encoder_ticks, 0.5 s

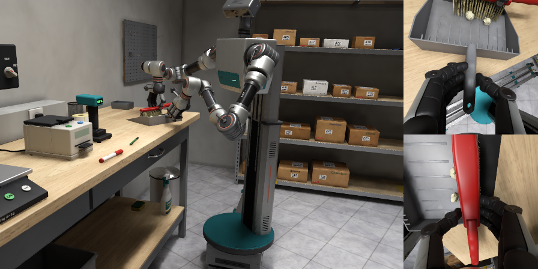R joints 42 56 -44 115 -111 103 -74, 442 -302 965, 1 0 -100, 50 -87 0, 30, tips 0 -24 144, 23 23 147, 0 23 147, -23 23 147. L joints 32 19 -69 133 33 -83 116, 399 -75 955, 18 -59 -78, -89 -44 13, 16, tips 0 16 145, 23 -14 145, 0 -18 146, -23 -15 146. Torso joints 767. Base. Camera 925 1672 1306, -36 -90 -24, -93 36 4
2530,2689,1552,3354,783,3215,1203,30,0,-24,144,23,23,147,0,23,147,-23,23,147,2411,2265,1267,3559,2425,1106,3371,16,0,16,145,23,-14,145,0,-18,146,-23,-15,146,767,0,0,2048

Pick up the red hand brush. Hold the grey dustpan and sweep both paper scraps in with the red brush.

2606,2721,1526,3330,840,3225,1205,15,0,8,129,23,4,140,0,4,140,-23,3,140,2413,2264,1268,3558,2430,1103,3373,1,0,-16,126,23,2,139,0,2,138,-23,1,139,767,0,0,2048
